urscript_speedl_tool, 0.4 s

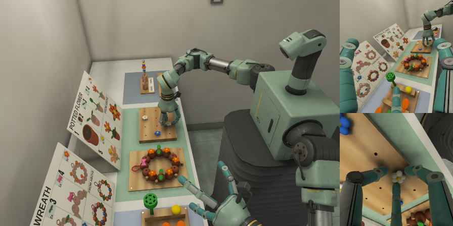R -21 833 950, 0 100 0, 40 0 -92, 38, tips 0 -27 147, 24 13 147, -23 14 147. L 72 578 401, -59 7 80, 77 -23 59, 142, tips 0 82 147, 71 -41 147, -71 -41 147. Base. Camera 871, -1 63 77, 100 1 0

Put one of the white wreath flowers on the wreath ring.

speedl(in_tool([-0.002, 0.003, 0.006, 0.00, 0.00, 0.00]), a=5) # right
rq_move(203) # right
set_thumb([0.000, 0.014, 0.000]) # right
set_index([-0.013, -0.006, 0.000]) # right
set_middle([0.011, -0.006, -0.002]) # right
speedl(in_tool([0.000, 0.000, 0.000, 0.00, 0.00, 0.00]), a=5) # left
rq_move(0) # left
set_thumb([0.000, 0.000, 0.000]) # left
set_index([0.000, 0.000, 0.000]) # left
set_middle([0.000, 0.000, 0.000]) # left
set_base([0.000, 0.000, 0.000])
